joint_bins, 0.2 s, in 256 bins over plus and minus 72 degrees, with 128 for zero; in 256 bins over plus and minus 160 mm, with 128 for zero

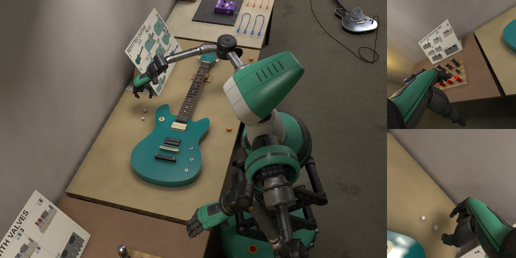R joints 141 76 -121 102 79 -60 34, 588 -390 109, 0 -1 -100, 100 -9 0, 30, tips 15 12 125, 15 72 126, 6 44 74, -10 40 66, -21 39 60. L joints 0 70 73 128 92 -113 20, 337 415 258, 0 0 -100, -100 0 0, 96, tips 15 12 123, 21 -106 124, 4 -106 125, -13 -107 122, -28 -104 102. Torso joints 143. Base. Camera 393 1038 1400, -2 -68 -74, -100 6 -3

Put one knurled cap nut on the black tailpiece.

123 128 124 128 123 135 132 54 128 133 128 128 127 128 128 128 128 128 128 128 128 128 128 128 128 128 128 128 128 128 255 128 128 128 128 128 128 128 128 128 128 128 128 128 128 128 129 128 128 128
